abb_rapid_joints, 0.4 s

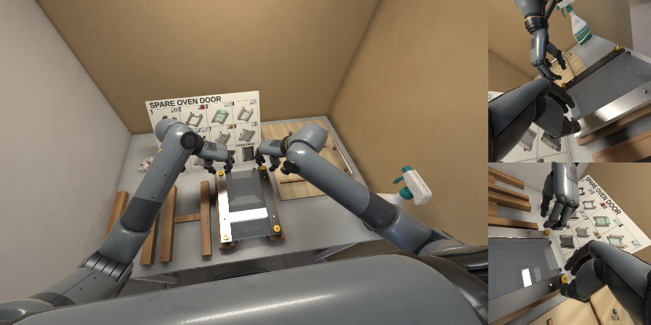R joints 5 43 -29 126 37 -67 6, 481 -143 106, 0 -1 -100, 76 65 -1, 27, tips 17 25 123, 25 68 125, 6 68 124, -13 40 67. L joints 18 16 -26 110 50 -89 -41, 483 24 107, 0 0 -100, -9 100 0, 26, tips 17 -25 124, 25 -68 125, 6 -68 125, -13 -40 67. Torso joints 745. Base. Camera 121 -10 659, 57 -8 -82, -14 -99 0
T_ROB_R: MoveAbsJ [5.3,43.3,-28.8,126.2,37.1,-66.5,6.4], vmax, fine, tool0;
T_ROB_R: g_MoveTo 26.5;
T_ROB_R: Set_thumb [16.7,25.2,123.3];
T_ROB_R: Set_index [25.5,68.3,124.6];
T_ROB_R: Set_middle [5.6,68.1,124.3];
T_ROB_R: Set_ring [-13.1,40.3,66.7];
T_ROB_L: MoveAbsJ [17.9,15.7,-25.9,109.5,50.3,-88.9,-40.6], vmax, fine, tool0;
T_ROB_L: g_MoveTo 26.1;
T_ROB_L: Set_thumb [16.7,-25.5,123.6];
T_ROB_L: Set_index [25.4,-68.1,124.6];
T_ROB_L: Set_middle [5.6,-68.1,124.7];
T_ROB_L: Set_ring [-13.1,-40.1,66.7];
Set_torso [744.8];
Set_base [0.0,0.0,0.0];

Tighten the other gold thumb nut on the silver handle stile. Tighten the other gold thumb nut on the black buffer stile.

T_ROB_R: MoveAbsJ [20.9,48.0,-29.1,112.1,77.5,-72.9,-41.9], vmax, fine, tool0;
T_ROB_R: Set_thumb [17.0,24.9,123.2];
T_ROB_R: Set_index [25.5,69.1,124.6];
T_ROB_R: Set_middle [5.6,68.2,124.4];
T_ROB_R: Set_ring [-13.2,40.4,66.5];
T_ROB_L: MoveAbsJ [9.0,12.4,-32.8,116.1,17.0,-78.6,-0.3], vmax, fine, tool0;
T_ROB_L: g_MoveTo 26.7;
T_ROB_L: Set_thumb [16.8,-25.5,123.6];
T_ROB_L: Set_index [25.1,-68.3,124.6];
T_ROB_L: Set_middle [5.6,-68.3,125.0];
T_ROB_L: Set_ring [-13.3,-40.0,66.4];
